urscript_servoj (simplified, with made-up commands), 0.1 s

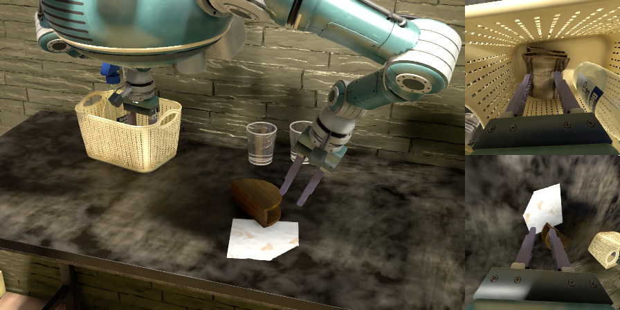R joints 57 56 -105 108 74 -41 36, 227 -139 113, -7 39 -92, -28 88 39, 28. L joints 9 44 -29 73 47 -66 20, 266 346 33, 0 0 -100, -21 98 0, 48. Torso joints 682. Camera -572 -690 682, 67 59 -45, 67 -74 1
right: servoj([0.9937, 0.9704, -1.8328, 1.8851, 1.2947, -0.7102, 0.6203])
right: rq_move(166)
left: servoj([0.1528, 0.7643, -0.5104, 1.2723, 0.8222, -1.1568, 0.3546])
left: rq_move(103)
set_torso([0.682])

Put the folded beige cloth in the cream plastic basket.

left: servoj([0.1489, 0.7728, -0.5068, 1.2900, 0.8250, -1.1662, 0.3616])
left: rq_move(102)
